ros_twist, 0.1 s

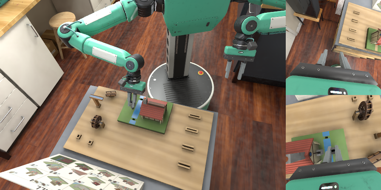R 490 -386 73, 45 -22 -87, -43 -90 0, 12. L 494 77 186, 50 -18 -85, -34 -94 0, 40. Camera 987 -314 848, -57 -1 -82, 11 99 -9

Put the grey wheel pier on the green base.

right_twist: {linear: {x: 0.001, y: -0.001, z: -0.022}, angular: {x: 0.00, y: 0.00, z: 0.00}}
right_gripper: {position: 0.000}
left_twist: {linear: {x: 0.000, y: 0.000, z: 0.000}, angular: {x: 0.00, y: 0.00, z: 0.00}}
left_gripper: {position: 0.040}
